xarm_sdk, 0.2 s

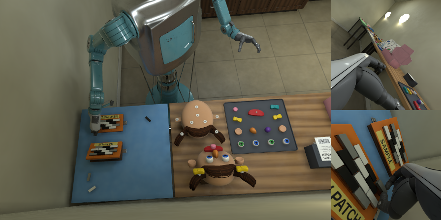R 84 -589 22, -27 -35 -90, 82 -58 -2, 2, tips 18 34 106, 18 58 108, 7 45 65. L 302 410 79, 77 -63 0, -63 -77 2, 96, tips 15 12 123, 21 -106 124, 4 -106 125. Base. Camera 648 -445 1114, -33 20 -92, 63 77 -6
right.set_servo_cartesian([84.5, -589.4, 21.8, -178.5, 26.3, 55.5])
right.set_gripper_position(19)
right.move_thumb(17.8, 34.1, 106.5)
right.move_index(18.4, 57.8, 107.6)
right.move_middle(6.8, 44.8, 64.8)
left.set_servo_cartesian([301.7, 410.3, 78.7, 102.3, -88.9, 38.4])
left.set_gripper_position(850)
left.move_thumb(15.1, 11.9, 123.1)
left.move_index(21.2, -105.6, 124.3)
left.move_middle(4.1, -106.2, 125.3)
base.move(0.0, 0.0, 0.0)

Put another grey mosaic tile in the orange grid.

right.set_servo_cartesian([85.0, -588.8, 17.2, -178.4, 26.6, 55.8])
right.set_gripper_position(0)
right.move_thumb(17.9, 37.2, 105.3)
right.move_index(19.4, 54.7, 106.7)
right.move_middle(6.8, 44.8, 64.9)
base.move(-0.1, -0.1, 0.0)
